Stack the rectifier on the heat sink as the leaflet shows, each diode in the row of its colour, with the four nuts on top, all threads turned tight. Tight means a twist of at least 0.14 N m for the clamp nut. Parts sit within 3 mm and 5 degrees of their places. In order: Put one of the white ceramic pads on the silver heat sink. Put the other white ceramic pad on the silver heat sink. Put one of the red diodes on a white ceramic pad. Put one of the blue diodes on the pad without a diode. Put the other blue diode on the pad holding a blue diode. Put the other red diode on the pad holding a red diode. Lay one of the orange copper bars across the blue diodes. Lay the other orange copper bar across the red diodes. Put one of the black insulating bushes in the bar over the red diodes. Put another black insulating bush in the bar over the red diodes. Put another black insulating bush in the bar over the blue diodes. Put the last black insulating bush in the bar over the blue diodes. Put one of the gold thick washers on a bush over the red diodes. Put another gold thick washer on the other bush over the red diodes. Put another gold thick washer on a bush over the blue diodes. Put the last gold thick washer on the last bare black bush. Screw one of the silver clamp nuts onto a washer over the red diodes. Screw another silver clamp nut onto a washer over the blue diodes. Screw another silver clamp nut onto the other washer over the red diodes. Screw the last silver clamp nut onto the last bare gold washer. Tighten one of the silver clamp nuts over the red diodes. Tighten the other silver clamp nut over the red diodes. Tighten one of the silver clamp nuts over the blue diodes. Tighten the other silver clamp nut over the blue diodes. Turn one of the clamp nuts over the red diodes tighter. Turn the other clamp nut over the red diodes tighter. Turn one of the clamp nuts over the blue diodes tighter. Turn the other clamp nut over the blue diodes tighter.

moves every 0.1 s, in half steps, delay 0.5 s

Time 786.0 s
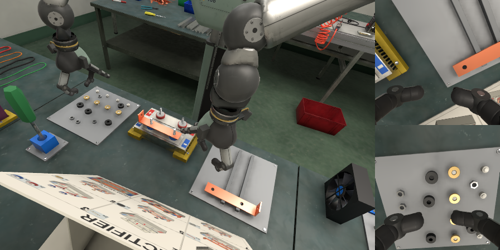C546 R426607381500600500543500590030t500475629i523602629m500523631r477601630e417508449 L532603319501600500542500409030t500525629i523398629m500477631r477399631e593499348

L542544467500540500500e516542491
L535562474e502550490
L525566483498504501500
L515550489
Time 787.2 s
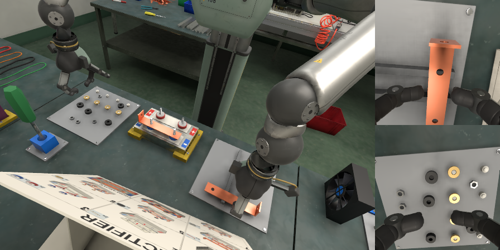C546 R426607381500600500543500590030t500475629i523602629m500523631r477601630e417508450 L552621301500600500457500410030t500525629i523398629m500477631r477399631e604514344

hold
L502498504
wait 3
L501502502
L501506502
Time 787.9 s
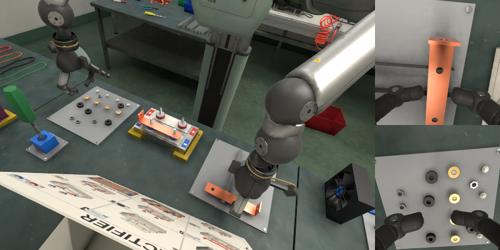C546 R426607381500600500543500590030t500475629i523602629m500523631r477601630e417508450 L551621301500600500457500410030t500525629i523398629m500477631r477399631e604514344

L501508502
L501508502
L501508502
L501508502
L501508502
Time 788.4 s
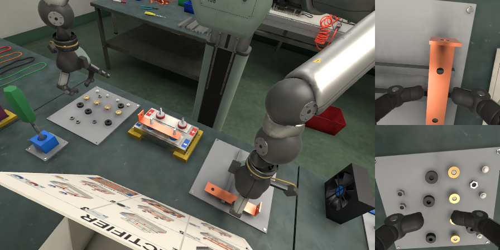C546 R426607381500600500543500590030t500475629i523602629m500523631r477601630e417508450 L551621301500600500457500410030t500525629i523398629m500477631r477399631e604514344

L501508502
hold
hold
Lt500498500m500502500r500498498
